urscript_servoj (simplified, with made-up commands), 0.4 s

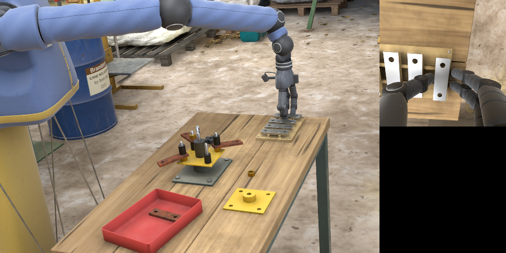R joints 91 -11 -121 41 -70 23 71, 953 162 34, 0 0 -100, 27 96 0, 35, tips 0 -29 176, 15 28 178, -15 28 178. Torso joints 729. Base. Camera 975 -1810 816, -18 91 -37, 98 15 -12
servoj([1.5960, -0.1956, -2.1042, 0.7119, -1.2188, 0.4101, 1.2447])
rq_move(197)
set_thumb([0.000, -0.029, 0.176])
set_index([0.015, 0.028, 0.178])
set_middle([-0.015, 0.028, 0.178])
set_torso([0.729])
set_base([0.000, 0.000, 0.0000])

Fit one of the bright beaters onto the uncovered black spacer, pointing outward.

servoj([1.5963, -0.1968, -2.1044, 0.7097, -1.2177, 0.4091, 1.2450])
rq_move(203)
set_thumb([0.000, -0.027, 0.176])
set_index([0.015, 0.024, 0.178])
set_middle([-0.015, 0.024, 0.178])
set_base([0.000, 0.000, 0.0001])
